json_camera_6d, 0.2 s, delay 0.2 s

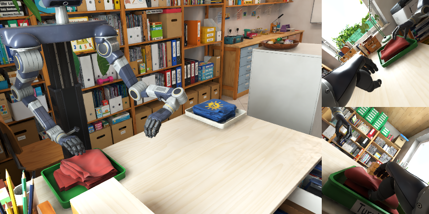R -387 230 1194, 59 77 -26, 42 -56 -71, 51, tips 15 16 123, 21 82 125, 4 82 125, -13 82 122, -28 84 109. L -46 131 1191, -24 96 13, 72 8 69, 27, tips 15 -26 124, 21 -67 125, 4 -68 125, -13 -68 122, -27 -70 109. Base. Camera 717, -5 -92 -38
{"right": {"position": [-0.387, 0.230, 1.194], "rotation": [0.691, -0.309, 0.653, 0.421, -0.563, -0.711], "gripper": 0.051, "thumb": [0.015, 0.016, 0.123], "index": [0.021, 0.082, 0.125], "middle": [0.004, 0.082, 0.125], "ring": [-0.013, 0.082, 0.122], "little": [-0.028, 0.084, 0.109]}, "left": {"position": [-0.046, 0.131, 1.191], "rotation": [-0.655, -0.259, 0.710, 0.718, 0.082, 0.692], "gripper": 0.027, "thumb": [0.015, -0.026, 0.124], "index": [0.021, -0.067, 0.125], "middle": [0.004, -0.068, 0.125], "ring": [-0.013, -0.068, 0.122], "little": [-0.027, -0.070, 0.109]}, "base": [0.000, 0.000, 0.000]}

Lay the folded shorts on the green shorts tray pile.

{"right": {"position": [-0.385, 0.229, 1.194], "rotation": [0.690, -0.309, 0.655, 0.428, -0.556, -0.713], "gripper": 0.071, "thumb": [0.015, -0.005, 0.122], "index": [0.021, 0.083, 0.126], "middle": [0.005, 0.082, 0.125], "ring": [-0.013, 0.082, 0.121], "little": [-0.028, 0.084, 0.109]}, "left": {"position": [-0.047, 0.131, 1.191], "rotation": [-0.655, -0.260, 0.710, 0.717, 0.083, 0.692], "gripper": 0.026, "thumb": [0.015, -0.026, 0.124], "index": [0.021, -0.067, 0.125], "middle": [0.004, -0.068, 0.125], "ring": [-0.013, -0.068, 0.122], "little": [-0.027, -0.070, 0.109]}, "base": [0.000, 0.000, 0.000]}
